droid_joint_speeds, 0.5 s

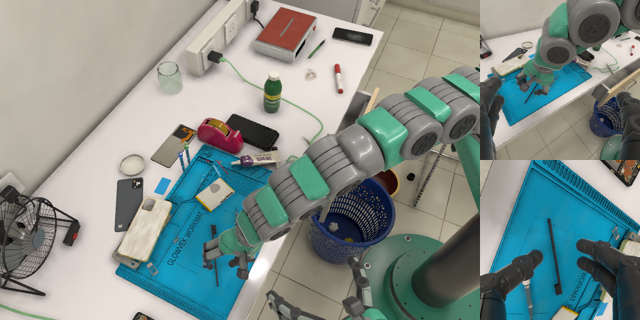R joints -47 22 12 9 -19 18 27, 803 180 829, 40 6 -91, 91 9 41, 38, tips 0 -28 145, 12 26 147, -12 27 147. L joints 8 9 28 20 13 25 -11, 632 296 1061, 39 -79 -47, -89 -46 3, 126, tips 0 75 145, 12 -74 147, -12 -74 147. Camera 742 494 1681, 3 -58 -82, -100 -4 -1

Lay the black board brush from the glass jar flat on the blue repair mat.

[0.12, -0.22, 0.05, 0.32, -0.74, -0.34, 0.58, 0.64, 0.000, 0.000, 0.000, 0.000, 0.000, 0.000, 0.000, 0.000, 0.000, 0.00, 0.00, 0.00, 0.00, 0.00, 0.00, 0.00, 0.00, 0.000, 0.000, 0.000, 0.000, 0.000, 0.000, 0.000, 0.000, 0.000]
